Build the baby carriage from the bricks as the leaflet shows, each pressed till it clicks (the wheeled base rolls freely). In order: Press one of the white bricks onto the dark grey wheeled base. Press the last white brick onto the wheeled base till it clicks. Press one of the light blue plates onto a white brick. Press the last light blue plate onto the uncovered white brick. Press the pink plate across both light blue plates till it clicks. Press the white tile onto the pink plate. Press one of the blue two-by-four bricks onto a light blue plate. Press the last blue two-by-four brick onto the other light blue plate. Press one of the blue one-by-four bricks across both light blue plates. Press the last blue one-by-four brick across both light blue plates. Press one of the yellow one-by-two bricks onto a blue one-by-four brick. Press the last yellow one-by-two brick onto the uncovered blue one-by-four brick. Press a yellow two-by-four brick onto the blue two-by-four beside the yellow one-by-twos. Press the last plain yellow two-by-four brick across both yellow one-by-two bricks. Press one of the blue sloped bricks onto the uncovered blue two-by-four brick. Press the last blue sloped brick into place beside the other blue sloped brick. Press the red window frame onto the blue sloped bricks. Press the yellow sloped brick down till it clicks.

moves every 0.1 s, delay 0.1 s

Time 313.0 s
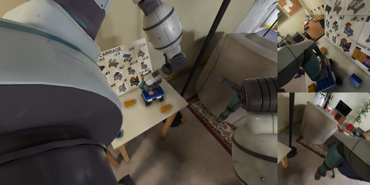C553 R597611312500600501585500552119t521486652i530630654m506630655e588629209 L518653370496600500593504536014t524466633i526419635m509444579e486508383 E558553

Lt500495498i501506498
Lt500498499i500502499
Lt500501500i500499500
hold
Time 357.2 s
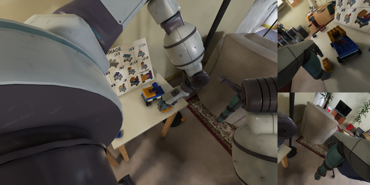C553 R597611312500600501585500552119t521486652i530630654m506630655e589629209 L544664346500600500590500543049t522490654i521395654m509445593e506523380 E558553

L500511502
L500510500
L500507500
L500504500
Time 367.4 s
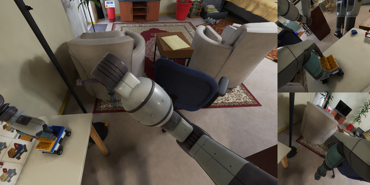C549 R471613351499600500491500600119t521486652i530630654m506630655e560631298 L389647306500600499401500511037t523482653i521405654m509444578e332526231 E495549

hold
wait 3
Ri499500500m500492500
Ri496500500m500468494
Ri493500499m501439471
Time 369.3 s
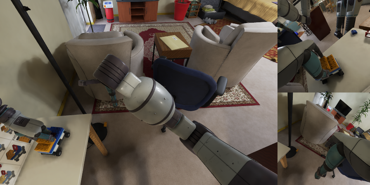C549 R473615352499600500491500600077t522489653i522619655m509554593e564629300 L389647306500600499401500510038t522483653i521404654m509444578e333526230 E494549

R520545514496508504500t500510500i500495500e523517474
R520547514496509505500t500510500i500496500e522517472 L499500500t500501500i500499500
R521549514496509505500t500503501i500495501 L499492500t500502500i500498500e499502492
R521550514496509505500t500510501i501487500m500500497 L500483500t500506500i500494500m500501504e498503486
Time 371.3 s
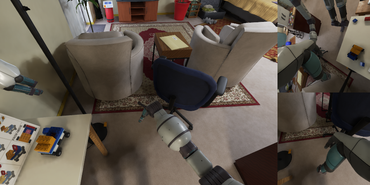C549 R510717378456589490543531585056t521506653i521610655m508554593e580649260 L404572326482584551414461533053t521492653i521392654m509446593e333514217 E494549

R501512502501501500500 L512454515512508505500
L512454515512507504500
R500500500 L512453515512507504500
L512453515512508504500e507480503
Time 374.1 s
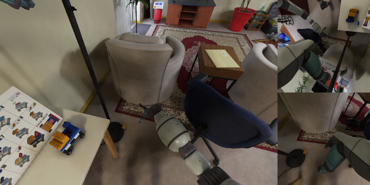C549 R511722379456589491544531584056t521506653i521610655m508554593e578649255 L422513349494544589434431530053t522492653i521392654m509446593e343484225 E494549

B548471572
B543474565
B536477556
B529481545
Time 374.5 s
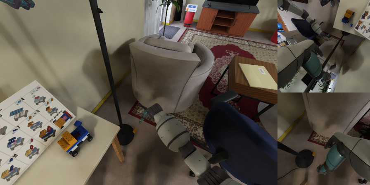C549 R510722378456589491544531584056t521506653i521610655m508554593e578649256 L422513349494544589434431530053t522492653i521392654m509446593e343484224 E494549

B521486533
B513491520
hold
hold
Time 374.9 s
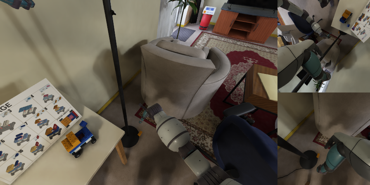C549 R511722378456589490544531584056t521506653i521610655m508554593e578649259 L422513349494545589434431530053t522492653i521392654m509446593e344484223 E494549

hold
hold
hold
hold
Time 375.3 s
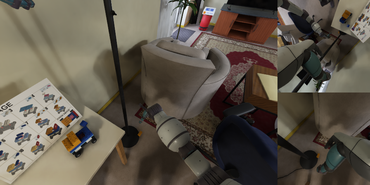C549 R511722379456589491544530584056t521506653i521610655m508554593e579649260 L422513349494544589434431530053t522492653i521392654m509446593e344484223 E494549

R500501500
R500504499e497504498 L500503500
R500508497e494510495 L499508500e502502499
R500513496499500500500e493516494 L499513501499500500500e503504498
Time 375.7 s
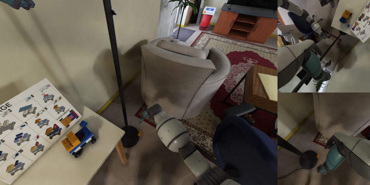C549 R511723378456589491544531584056t521506653i521610655m508554593e578649259 L422513349494545589434431530053t522492653i521392654m509446593e344483223 E494549

R500515498e493520495 L500515501e502509499
R500518500e493524496 L501518501e501516500
R500521499e493527495 L500521501e500520500
R500523500e492528495 L499523501e500521500
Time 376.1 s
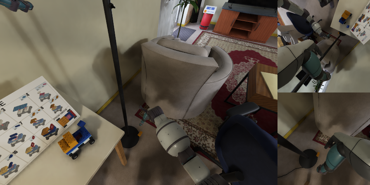C549 R511723373456589490544532584056t521506653i521610655m508554593e576649253 L422513346494545589434431531053t522492653i521392654m509446593e345479219 E494549

R499525500e491527496 L499525500e500522499
R499525501e492526497 L500525499e500522499
R500521501e494525498 L501522499e500522500
R500520501e495524498 L501521500e500521500
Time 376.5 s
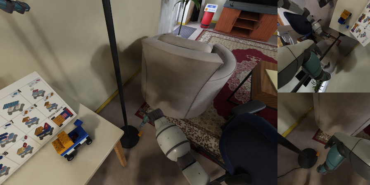C549 R512722369456589490544532584056t521506653i521610655m508554593e573650247 L423513342494545589434431530053t522492653i521392654m509446593e346478215 E494549

R500520500e495524498 L500520500e500521500
R500521500e495524498 L500520500e500521500
R500521501e495523498 L499521500e499522500
R500520501e496522499 L500520500e499521500
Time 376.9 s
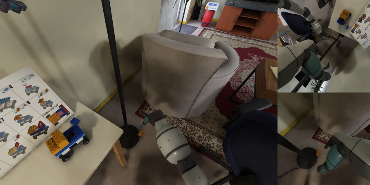C549 R512721366456589490544532584056t521506653i521610655m508554593e571650243 L423512339494545589434431530053t522492653i521392654m509446593e346477212 E494549

R500518501e496522499 L500519500e500520500
R500520500e496522498 L500520500e500520500
R499521500e496522498 L500521500e500520500
R499522500e495522499 L500522500e499521500
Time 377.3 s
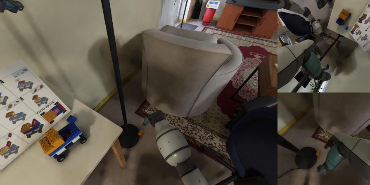C549 R512721364456589490544532584056t521506653i521610655m508554593e570650241 L423511337494545589434431530053t522492653i521392654m509446593e346476210 E494549

R500521501e496522499 L500522500e499521500
R500522501e496522499 L500522500e499521500
R500521501e496522499 L500521500e500521500
R500523500e495522498 L500523500e499521500
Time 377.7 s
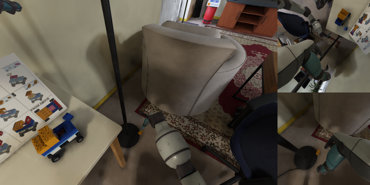C549 R512720362456589490544531584056t521506653i521610655m508554593e568650238 L424511335494545589434431530053t522492653i521392654m509446593e346476208 E494549

R500522500e496522498 L500522500e499521500
R500521500e496522498 L500521500e499521500
R500521500e496522498 L500521500e499522501
R500522500e496522498 L500522500e499522501
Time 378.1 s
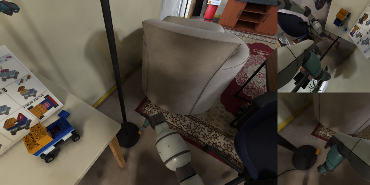C549 R513720360456589490544531584056t521506653i521610655m508554593e567650235 L424511332494545589434431530053t522492653i521392654m509446593e346475206 E494549

R500523500e496522499 L500523501e499522501
R500521500e496522499 L500522501e499521501
R500520500e497522499 L500520500e499521501
R500520501e496522499 L500519500e499522501
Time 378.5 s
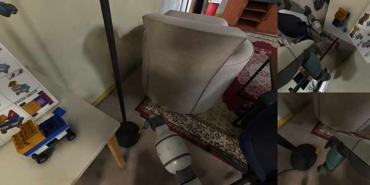C549 R513720358456589490544532584056t521506653i521610655m508554593e565650232 L424511330494545589434431530053t522492653i521392654m509446593e346475204 E494549

R500521501e496523499 L500521500e499523501
R500521500e496524498 L500521500e499523501
R500522500e496524498 L500522500e499524501
R499522500e495524498 L500522500e499524501
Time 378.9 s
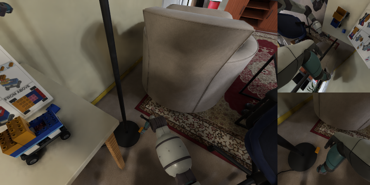C549 R513719355456589490544531584056t521506653i521610655m508554593e564650228 L424509327494545589434431530053t522492653i521392654m509446593e346475201 E494549

R499522500e495524498 L500522500e499525501
R500521500e495525498 L500522500e499525501
R501520501e495525498 L500520500e499525501
R500521501e495525498 L501520500e499525501
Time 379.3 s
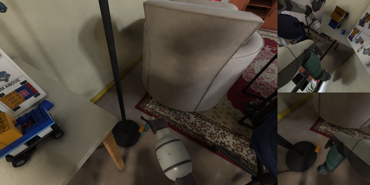C549 R514717352456589490544531584056t521506653i521610655m508554593e562649224 L425508324494545589434431530053t522492653i521392654m509446593e345474198 E494549

R499519501e494525498 L501519499e499525500
R499517500e494525497 L500517499e500524500
R500513501501500500500e494523497 L500513499501500500500e500521499
R500509501e494517498 L500509500e501514499
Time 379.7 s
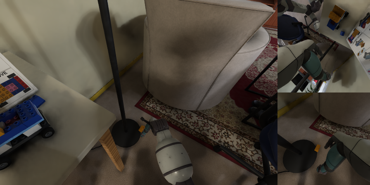C549 R514714348456589490544531584056t521506653i521610655m508554593e560649220 L425504320494545589434431530053t522492653i521392654m509446593e346474195 E494549

R500505501e493509498 L500506499e502506498
Re494503499 Le502500498
L500501499
hold
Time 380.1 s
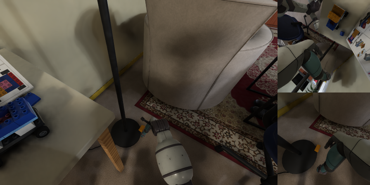C549 R514712347456589491544531584056t521506653i521610655m508554593e558650218 L425502318494544589434431530053t522492653i521392654m509446593e346474193 E494549

hold
R500501500
R500501501t500501500
R500503505t500504500i500497500
R500506510e509499513
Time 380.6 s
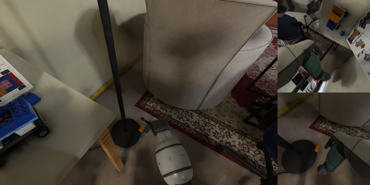C549 R514712348456589491544531584056t521506653i521610655m508554593e558650218 L425502318494544589434431530053t522492653i521392654m509446593e346474193 E494549

R499515517t501500500i500501500e521498524
R500525522500500501500t501506500i501495500m500500499e529495534
R500534527t500501500i500500499m501500500e532492542
R501538529t500502500i500499500m501500500e531488548
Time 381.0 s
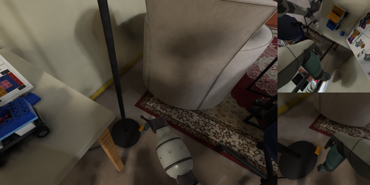C549 R513719355455589491544531584049t522511653i522606655m508554593e565649227 L425502318494544589434431530053t522492653i521392654m509446593e346474193 E494549

R501541528500500501500t500498500i500501500m500500501e525486550
R502541528t500499500m499500500e508487545
R502539525i500499500e491490536
R500535521e483492530
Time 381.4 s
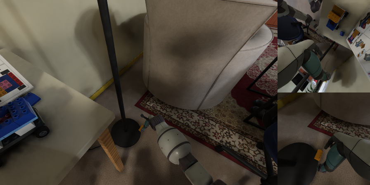C549 R513736367455589490543532584050t522510653i522607655m508554593e573644248 L425502318494544589434431530053t522492653i521392654m509446593e346474192 E494549

R500528514501500501500e484493522
R500520508e488496514
R500511503
R499505500
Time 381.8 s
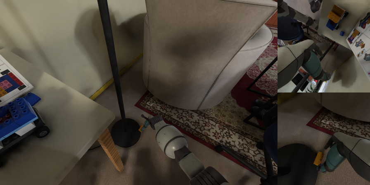C549 R513747373454588490543532584050t522510653i521606655m508554593e567641258 L425503318494544589434431530053t522492653i521392654m509446593e346474193 E494549

hold
hold
hold
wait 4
R498504499500501501500
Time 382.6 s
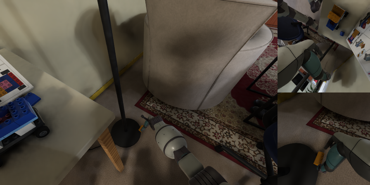C549 R513747372454588491543532585050t522510653i521606655m508554593e567641258 L425503318494544589434431530053t522492653i521392654m509446593e346474193 E494549

R496508499
R495510499
R495510499
R495509499
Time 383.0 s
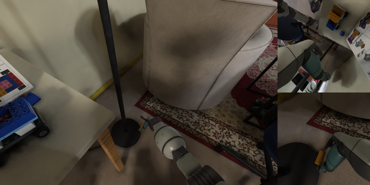C549 R512750372453588491543532584050t522510653i521606655m508554593e565641259 L425503318494544589434431530053t522492653i521392654m509446593e346474193 E494549

R496508499
R497506499
R498505499
hold
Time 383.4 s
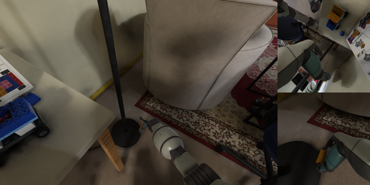C549 R510753372453588491543532584050t522510653i521606655m508554593e562640260 L425503318494544589434431530053t522492653i521392654m509446593e346474193 E494549

R500501500
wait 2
R500501500
R499502500
R499502500
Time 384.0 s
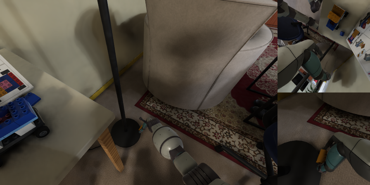C549 R510754372453588491544532584050t522510653i521606655m508554593e561640261 L425503318494544589434431530053t522492653i521392654m509446593e346474193 E494549

hold
hold
Rt499503500i500497500
Rt499505500i500495500
R500501499
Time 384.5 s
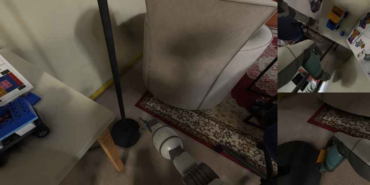C549 R510754372453588491544532584047t521511653i521604655m508554593e561640261 L425503318494544589434431530053t522492653i521392654m509446593e346474193 E494549

Rt500504500i500495500
Rt500504500i500495500
Ri500495500
Rt500504500i500499500
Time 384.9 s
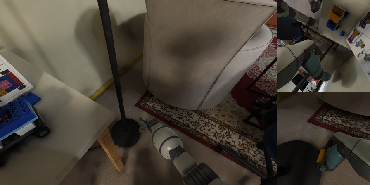C549 R510754372453588491544532584040t521516653i521598655m508554593e561640261 L425503318494544589434431530053t522492653i521392654m509446593e346474193 E494549

Rt501509499i501491499m500500499
Rt502519497i503480497m501499496
Rt502527495i504471494
Rm500500496
Rt502529495i504470494m500500496
Rm500500496
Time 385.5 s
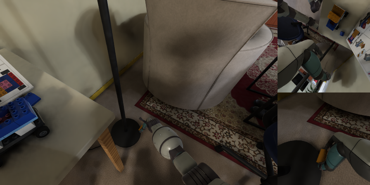C549 R510754372453588491544532584036t521519653i522596654m509554589e561640261 L425503318494544589434431530053t522492653i521392654m509446593e346474193 E494549

Rm500500496
hold
Ri503472494m500500496
hold
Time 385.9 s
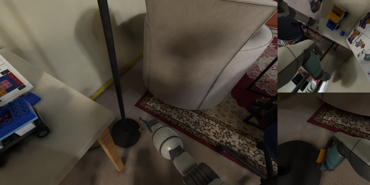C549 R510754372453588491544532584036t521518653i522596654m509554584e561640261 L425503318494544589434431530053t522492653i521392654m509446593e346474193 E494549

Rm500501497
hold
hold
R500492500m500501498
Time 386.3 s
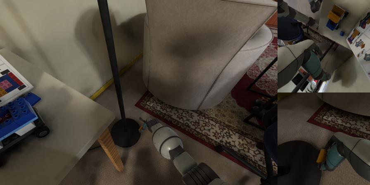C549 R510754372453588491544532584036t521518653i521596654m509555580e561640261 L425503318494544589434431530053t522492653i521392654m509446593e346474193 E494549

R500482499
R501471494
R502464487
R503458481e533507470
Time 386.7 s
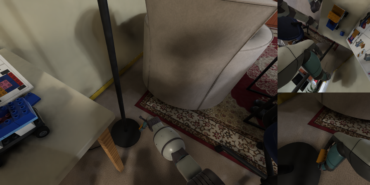C549 R510745370453588491544532584037t521518653i521596654m509556578e564642256 L425503318494544589434431530053t522492653i521392654m509446593e346474193 E494549

R504454477e536504472
R504454475e533503472
R503455475e526502472
R503458475e523502475
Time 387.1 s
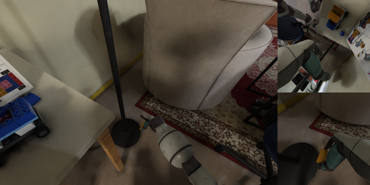C549 R512726361453588492544531584037t521518653i521596654m509556578e577644244 L425503318494544589434431530053t522492653i521392654m509446593e346474193 E494549

R504462477e520500479
R504474481
R502485487
R501494493
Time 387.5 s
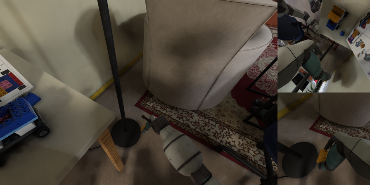C549 R514713352453588492544531584037t521518653i521596654m509556578e585645234 L425503318494544589434431530053t522492653i521392654m509446593e346474193 E494549

hold
R500500500
hold
hold
R500498500 L500498500
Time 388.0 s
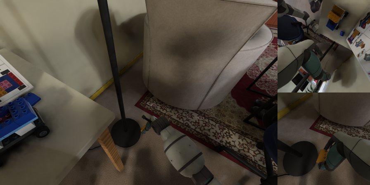C549 R514712351453588491544532584037t521518653i521596654m509556578e586645233 L425503318494544589434431530053t522492653i521392654m509446593e346474193 E494549

R500494500e494497496 L500494500e502491497
R500489501e489492493 L500490499e504483495
R499486501501500500500e488487493 L500485498e504478494
R499483501e489484494 L500483499e504475494
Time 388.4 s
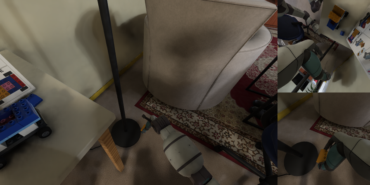C549 R514712352453588491544532584037t521518653i521596654m509556578e584647232 L425503319494544589434431530053t522492653i521392654m509446593e347473192 E494549

R500481500e489481494 L500480500e505471494
R500477501e490478495 L500477500e505469493
R500474500e491477495 L501474499e506468493
R500473500e492478496 L500474499501500500500e505468494
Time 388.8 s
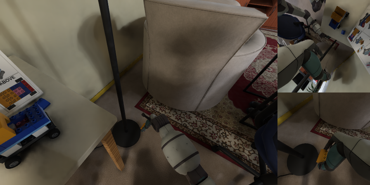C549 R513712356453588492544531584037t521518653i521596654m509556578e580649233 L425503322494544589434431530053t522492653i521392654m509446593e349471193 E494549

R500476500e492478496 L500476500e505470494
R500479501e493478497 L500479500e504471496
R500480500e494478497 L500480500e504472497
R500479500e495478498 L500479500e504472496
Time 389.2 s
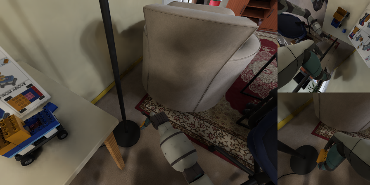C549 R513713359453588492544531584037t521518653i521596654m509556578e576650236 L425504325494544590434431529053t522492653i521392654m509446593e351469194 E494549

R500480500e495478498 L500480500e504473497
R500479501e495478498 L500480500e503473497
R500479501e495478498 L500478500e504473497
R499479500e495479498 L500479500e504473497
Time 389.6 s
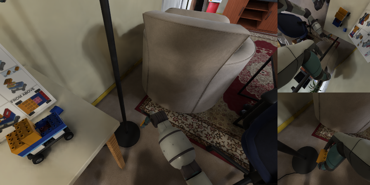C549 R513714363453588492544531584037t521518653i521596654m509556578e574651238 L424505328494544590434431529053t522492653i521392654m509446593e352467196 E494549

R500480499e496479497 L500480500e503475498
R500479500e496479497 L500479500e503475498
R500479501e496479498 L500479500e504474498
R500479500e496479498 L500480500e504474498
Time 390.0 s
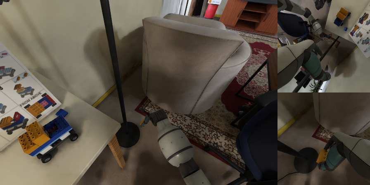C549 R512714365453588492544531584037t521518653i521596654m509556578e571651240 L424505331494544590434431529053t522492653i521392654m509446593e353466197 E494549

R500478500e496479498 L500478500e504474498
R500478500e496479498 L500478500e504475498
R500480500e496480498 L500479500e503475498
R500479500500500500500e496480498 L499478500e503476498
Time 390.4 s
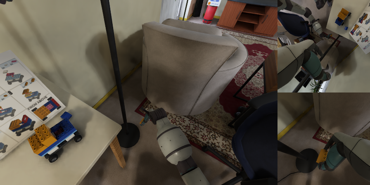C549 R512715368453588492544531584037t521518653i521596654m509556578e569652241 L424506333494544590434431529053t522492653i521392654m509446593e354464199 E494549

R500478500e497480499 L500478500e503475498
R500479501e497480499 L500479500e503475499
R500479501e496480499 L500478500e504475498
R500479501e496480499 L500479500e504476498
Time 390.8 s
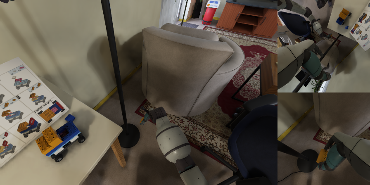C549 R512715370453588492544531584037t521518653i521596654m509556578e568652243 L424506335494544590434431529053t522492653i521392654m509446593e355463200 E494549

R500478500e497480499 L500479500e504476498
R500479500e497480498 L500480500e503476499
R500479500e496479499 L500479500e503476498
R500477500e496479499 L500477500e504475498
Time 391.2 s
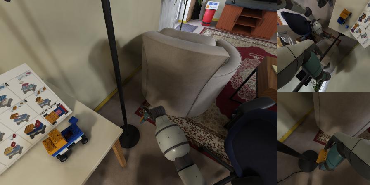C549 R512715372453588492544531584037t521518653i521596654m509556578e566653245 L423506337494544590434431529053t522492653i521392654m509446593e357462201 E494549

R499477501e496479499 L500477500e504474497
R500479500e496478499 L500479500e504474498
R500479500e496477498 L500478500e504473498
R501478500e496477498 L500478500e504473497
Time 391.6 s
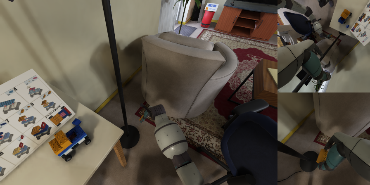C549 R511715375453588492544531584037t521518653i521596654m509556578e564654247 L423506340494544590434431529053t522492653i521392654m509446593e358461203 E494549

R500478501e495477499 L500479499e504473497
R500480500e495477498 L500479500e505473497
R499479500e494477498 L500479500e505471498
R500482499e494476498 L500481500e505471498
